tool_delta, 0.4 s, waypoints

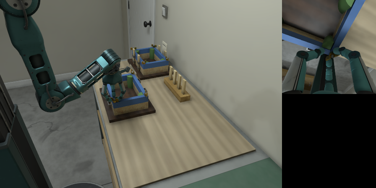R -139 579 827, 0 100 0, 18 0 -98, 29, tips 0 -23 153, 20 11 153, -20 11 153. Base. Camera 709, -1 56 83, 100 2 0

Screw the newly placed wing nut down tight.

R503500499500500529501t500500500i500500500m499500499 B500500500
